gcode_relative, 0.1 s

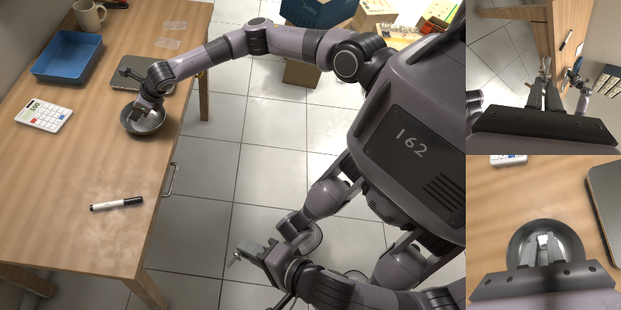R 430 -678 36, 35 -40 -85, -75 -67 0, 19. L 447 -121 128, 16 -80 -58, 11 -57 81, 12. Camera 629 10 798, -38 -42 -83, -79 61 5

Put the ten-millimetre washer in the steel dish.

T1 G91 G1 X0.0 Y0.2 Z-1.4 A0.0 B0.0 C0.0 S14.8
T2 G91 G1 X0.0 Y0.0 Z0.0 A0.0 B0.0 C0.0 S0.0
